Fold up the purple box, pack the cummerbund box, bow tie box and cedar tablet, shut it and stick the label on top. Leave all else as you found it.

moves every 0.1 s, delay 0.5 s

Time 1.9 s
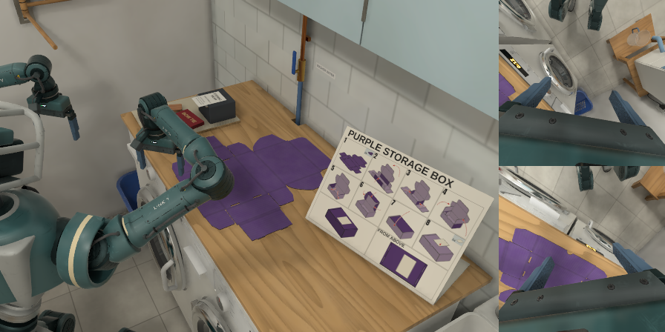C538 R438714519500600499404500528110e480672459 L359698542500600501404500527110e287656523

hold
R500497500 L500497500
R500491500e500491500 L500491500e500491500
R500483500e500482500 L500483500e500482500
R500476500e500477500 L500476500e500477500
R500473500e499477500 L500473500e501477499
R500476500e499478500 L500476500e501478499
R500479500e500479500 L500479500e500480500
R500481500e500480500 L500481500e500480501
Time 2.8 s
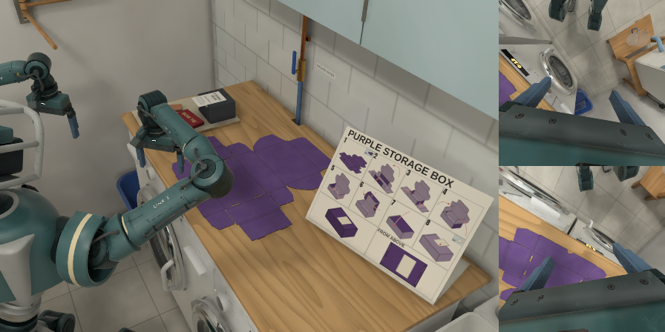C538 R438711519500600499404500528110e479671459 L359695542500600501404500527110e287655522

R500481500e500480500 L500481500e500480501
R500485500e501481500 L500485500e499481501
R500492500e501488500 L500492500e499487501
hold
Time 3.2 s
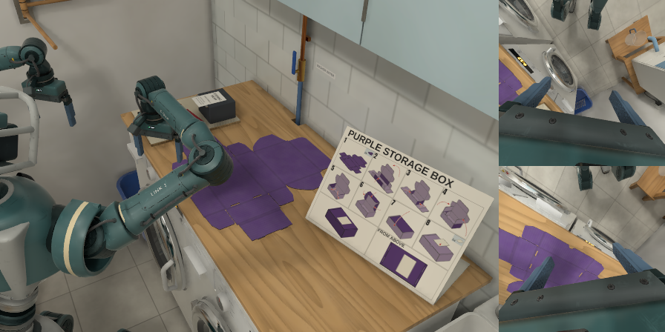C538 R438701519500600500404500527110e479661459 L359684542500600501404500527110e287645522

hold
hold
hold
hold
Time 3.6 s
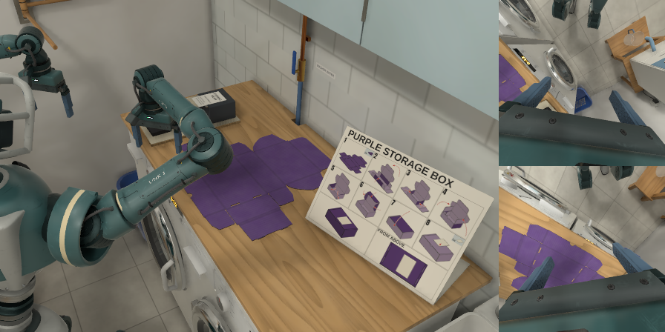C538 R438694519500600500404500528110e479653459 L359677542500600501404500527110e287637522

B501501495
B503502485
B506504473
B509506462
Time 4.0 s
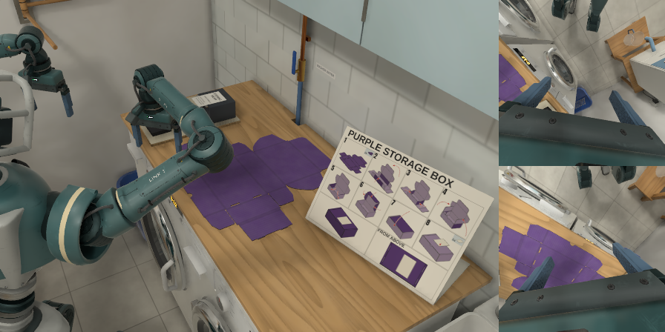C538 R438694519500600499404500528110e480652459 L359677542500600501404500527110e287636523

B512508452
B514509442
B516510434
B517511428
B518512423
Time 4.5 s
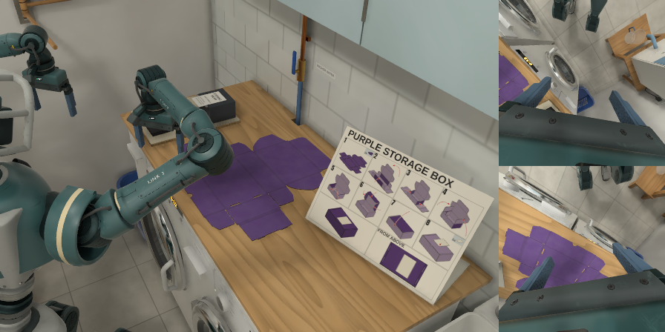C538 R440694517500600500405500531110e480651455 L362677543500600501405500531110e290636527

B519512420
B520512418
B519512419
B519511421
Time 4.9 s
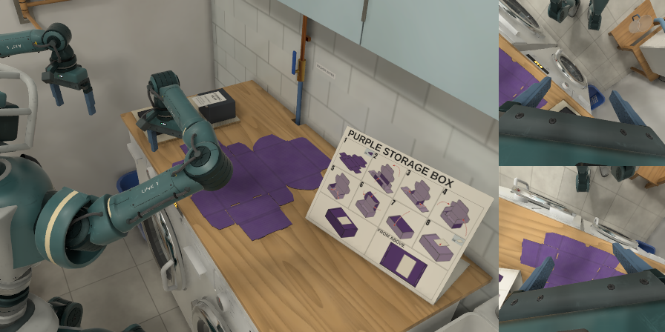C538 R450694508500600500411500546110e479651441 L377677547501600501411500546110e303636542

B518511425
B517510430
B514509437
B512508446
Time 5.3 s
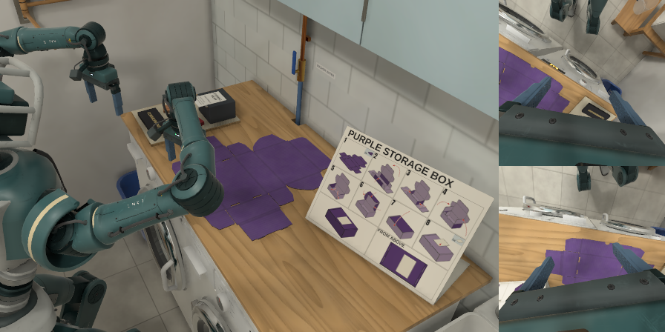C538 R462694494500600500424500565110e474651422 L400677548501600501424500565110e326636561

B510507456
B508506467
B505504478
B502502490
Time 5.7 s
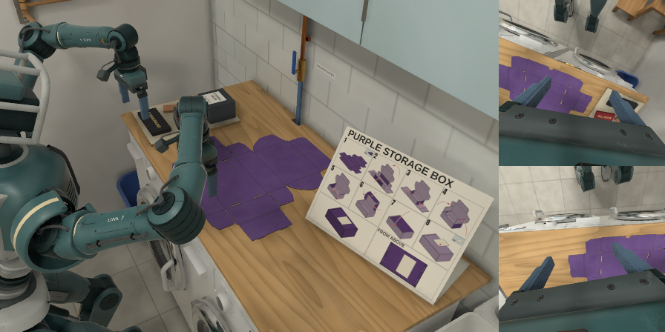C538 R469694478500600500441500580110e466652404 L421677544501600500440500580110e352636573

hold
hold
hold
hold
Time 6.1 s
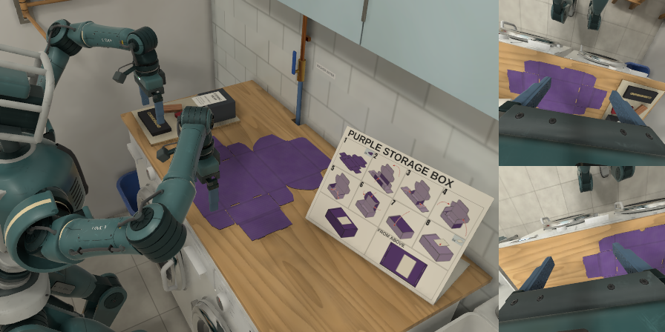C538 R472694467500600500452500588110e459652395 L433677539501600500452500587110e369636577

R511508508501500499460 L509511511501500499460
R522516517501500498460 L519522523501500498460
R532523525501500497460 L528531532501500497460
R535525527502499496460 L530534535502499496460e508517509
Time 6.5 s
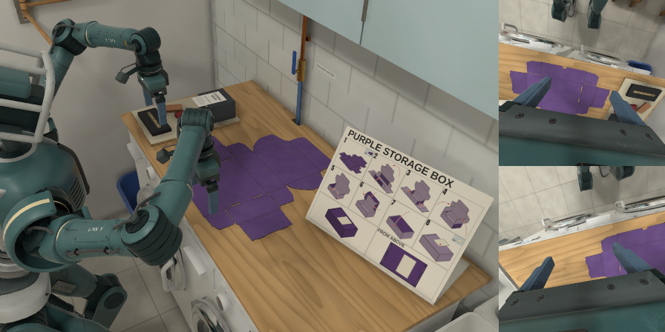C538 R472694466500600500453500589110e458651394 L434677539501600500453500588110e371636577

R535526527503499495460 L530534535502500496460e509516507
R535526527503500495460 L530534535502500496460
R536526528502500496460e510507529 L530535535502500496460
R537526528502500496460 L530535535503499496460
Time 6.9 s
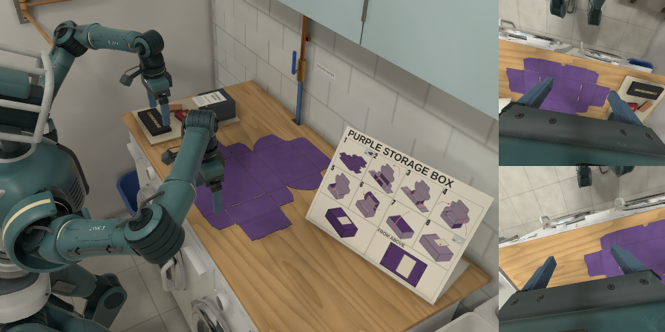C538 R476697469501600500454500589098e459652397 L438681543502600501453500588099e372638579

R536525528503500495460 L530534535503500496460
R536525528503500495460 L531533535502500496460
R536525528502499496465 L531534535502500496464
R536526528502499496500 L530534535502499496500
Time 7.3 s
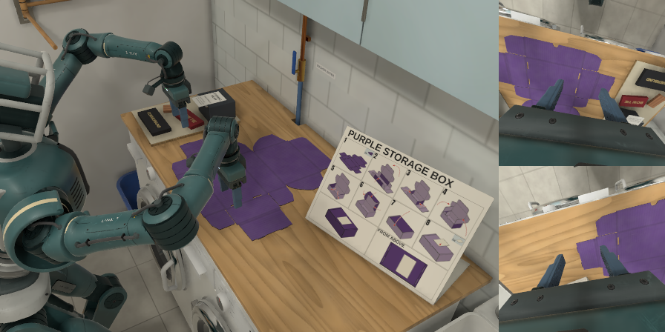C538 R491707480507600503453500588062e465656408 L450695558507600503453500588063e376646583

R536526528503500495500 L530534535502500495500
R536525528503500495500 L531533535502500495500
R535525528502500496500 L531533534502500496500
R534524526502500496500 L530532533503499496500
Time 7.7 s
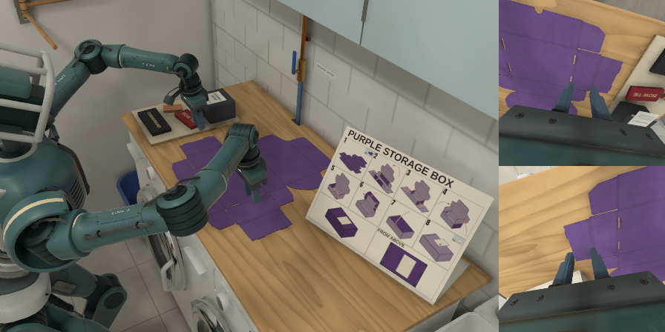C538 R506718492512599507453500588026e468661421 L463710573512599507453500588027e382655584

R530521522502500496500 L526527529502500496500
R523516517502500496500 L521521522502500497500
R512509510 L512511512501500498500
hold
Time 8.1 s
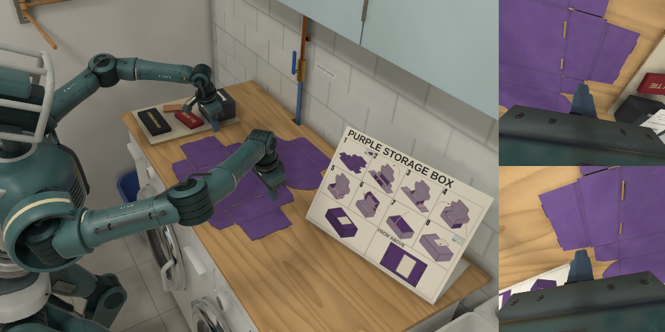C538 R520729504517598510452500588000e470670437 L475724588518598509452500588000e390666582

R501499500 L501498500
hold
hold
R501509501 L500510500
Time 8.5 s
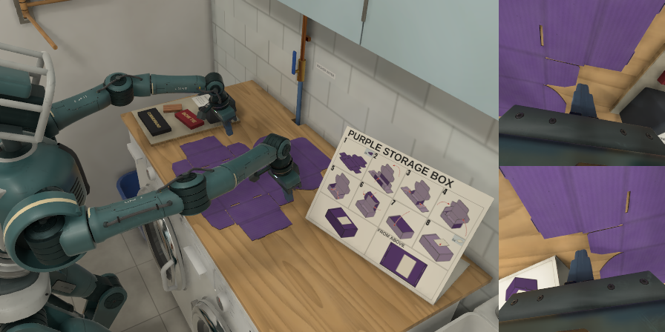C538 R532737514522597512452500588000e466681456 L485736600522597512452500588000e401678574

R501517500 L500520499
R501519501 L500522499
R501514500 L500515499
L499507500
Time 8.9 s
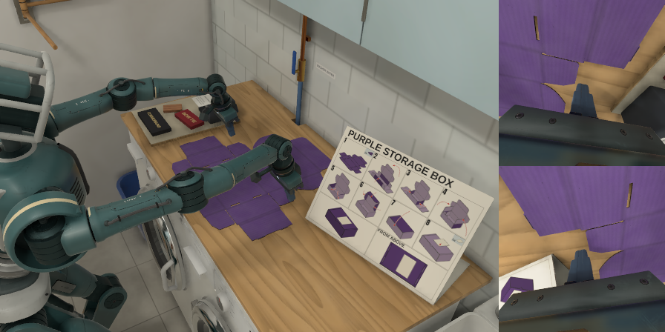C538 R533738514523597512452500588000e465682458 L487737601522597512452500588000e402680572

R500502500 L499503500
hold
hold
L500502500
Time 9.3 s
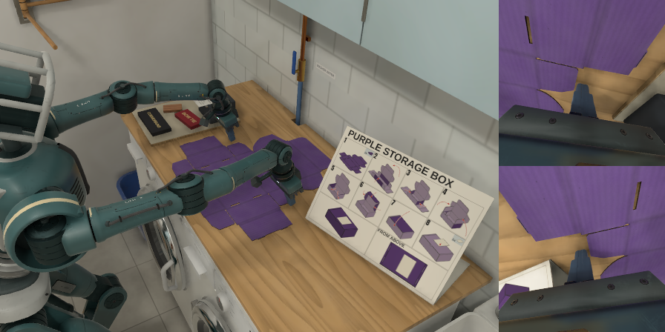C538 R534743515523597512452500588000e464685459 L487743601522597512452500588000e402683573

hold
L500503500
hold
hold
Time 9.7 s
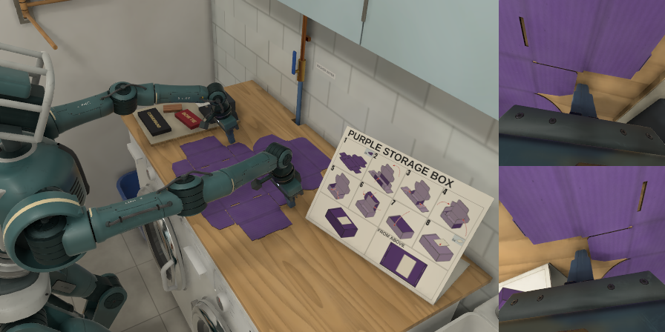C538 R534745515523597512452500588000e464686460 L486745601523597513452500588000e402684573

R499501503 L502502497
R498501505 L503501495
R497500506 L504501494
R497500504 L502501494
R493500499 L497501492
R487500495 L490501488e485485518
R482500491 L484501483
R478500488501499501500e512483464 L481501481499500500500
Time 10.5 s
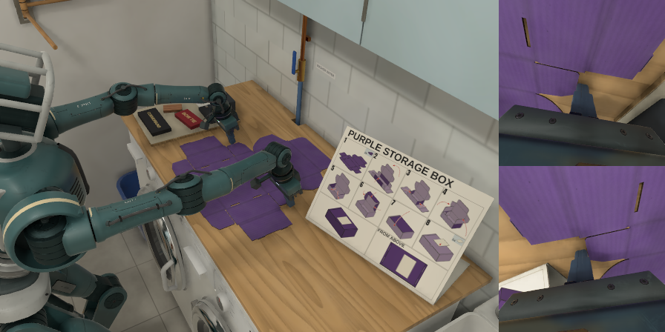C538 R533745516523597512452500588000e463686461 L487745600522597513452500588000e403684572

R477500487e508482465 L480501480
R477500487 L480501480
R479500489 L482501481
R482500492 L485501484
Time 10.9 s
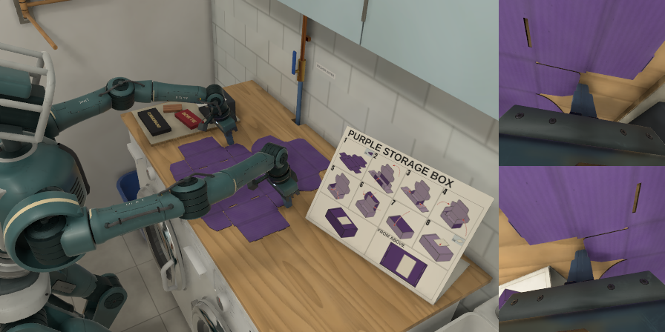C538 R531745514524596512453501588000e466684454 L484745598522597514452499588000e400681576

R488500497 L492501488
R494499502 L498500492
R496494504 L501496493
R496488506 L502490493
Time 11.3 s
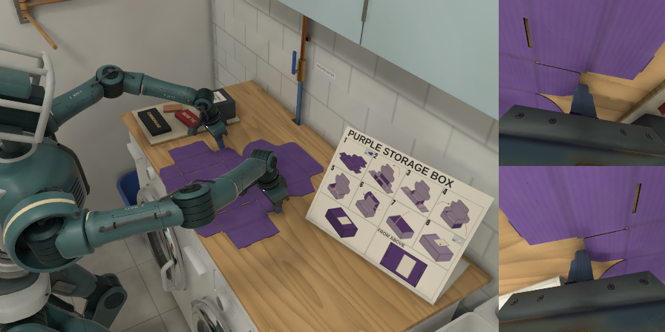C538 R522745507524596512452501588000e470677440 L476745592523596514451499587000e392674583

R496483508 L504483492
R495481510 L505480490
R493480513 L507479487
R490479517 L510479483
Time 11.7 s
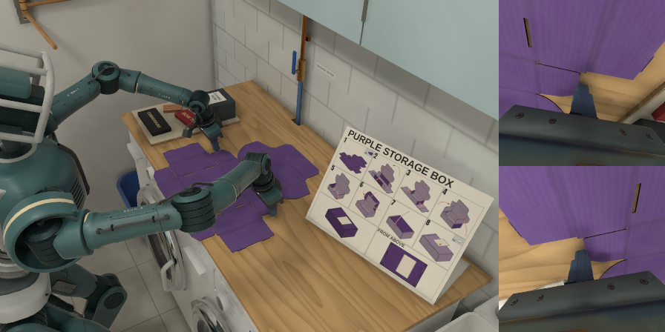C538 R519745505523597511452501588000e471675435 L473745589522597514451498587000e388672585

R487482524503499502500 L513483476497501499500
R484489529504498503500 L517488470495502497500
R482498533507497504500 L519498466492502496500
R485502531509498504500 L518502470491502495500
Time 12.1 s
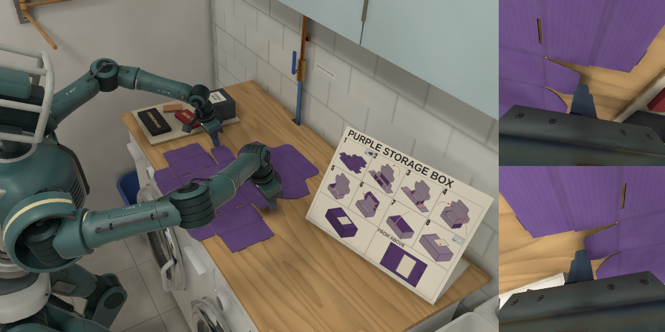C538 R518738506523597511452501588000e470672435 L474738588522597514451498587000e388670585

R485505529510498505500 L515506472491503495500
R486511526509497505500 L513511475491503495500
R489516522508497505500 L512516480492502496500
R491519517507498504500 L509519484493502496500
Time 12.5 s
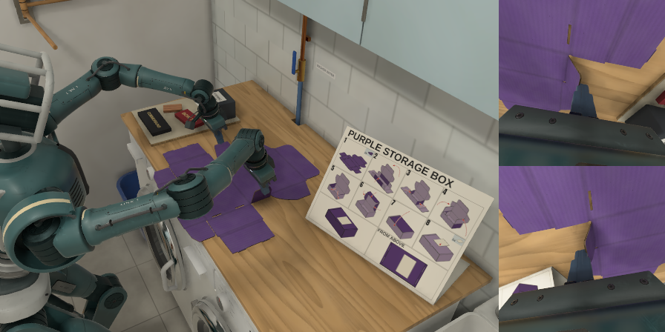C538 R513731516521597515451497587000e469669440 L479731578524597510453503588000e391667582

R494521511505499503500 L506522488495502497500
R496521507503499501500 L504521492497501498500
R498514504 L502514496
R500502500 L500502499500500500500
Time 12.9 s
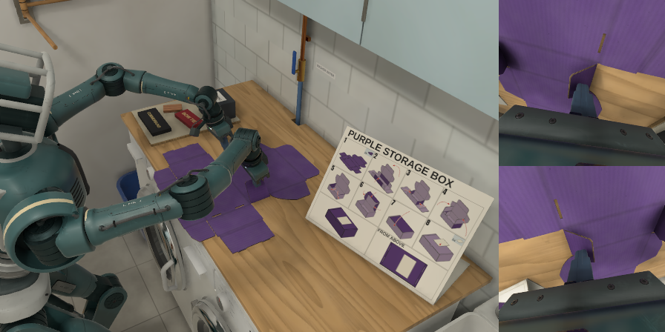C538 R507735527514595528448483584000e469673444 L485735567531595496457518588000e394671580

R501483494496501498500 L495484504504499503500e501483497
R500465485491503495500 L488465508509497505500
R490456472488504493500e496457487 L471455507513496506500
R478462460487504493500 L454462504513496507500
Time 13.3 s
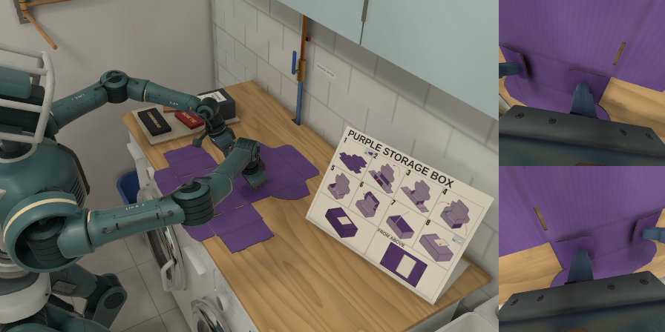C538 R505743532510593534448476582000e469680445 L488743562534593490459525588000e396677580

R470479452489503495500 L443479503510497506500
R467497447492502497500 L438496502507498504500
R468513446 L437513503
R469522447 L439522503e459498524
